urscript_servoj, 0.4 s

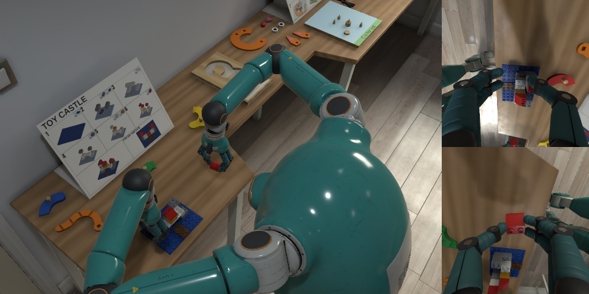R joints 88 55 -71 122 82 -87 -100, 385 -114 97, -1 0 -100, -100 -9 1, 26, tips 0 -22 145, 12 21 146, -12 22 146. L joints 81 71 -61 123 -92 89 65, 405 206 132, 0 -1 -100, 100 -10 0, 40, tips 0 29 146, 12 -28 147, -12 -28 146. Torso joints 442. Base. Camera -56 599 1195, 32 -55 -77, -86 -52 1
servoj([1.5289, 0.9653, -1.2407, 2.1233, 1.4385, -1.5227, -1.7463]) # right
rq_move(202) # right
set_thumb([0.000, -0.022, 0.145]) # right
set_index([0.012, 0.021, 0.146]) # right
set_middle([-0.012, 0.022, 0.146]) # right
servoj([1.4224, 1.2452, -1.0641, 2.1535, -1.6117, 1.5481, 1.1267]) # left
rq_move(174) # left
set_thumb([0.000, 0.029, 0.146]) # left
set_index([0.012, -0.028, 0.147]) # left
set_middle([-0.012, -0.028, 0.146]) # left
set_torso([0.442])
set_base([0.000, 0.000, 0.0000])

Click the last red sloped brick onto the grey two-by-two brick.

servoj([1.6174, 0.6714, -1.2486, 1.8480, 1.4416, -1.5654, -1.6116]) # right
rq_move(232) # right
set_thumb([0.000, -0.006, 0.139]) # right
set_index([0.012, 0.009, 0.142]) # right
set_middle([-0.012, 0.009, 0.142]) # right
servoj([1.4216, 1.2464, -1.0636, 2.1539, -1.6115, 1.5469, 1.1260]) # left
